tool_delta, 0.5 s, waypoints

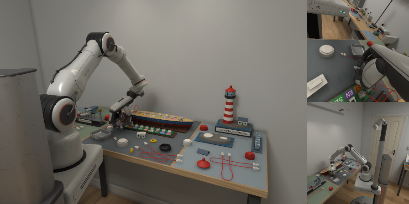R -201 508 1165, 4 99 -11, -96 0 -29, 0, tips 24 52 154, 26 81 156, 9 64 89, -15 61 79, -31 60 72. Base. Camera 534, -1 29 96, 100 2 0

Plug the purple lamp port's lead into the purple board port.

R482444387505492556500t501504498i500495498m500500500r500501500l501500500 B500500500
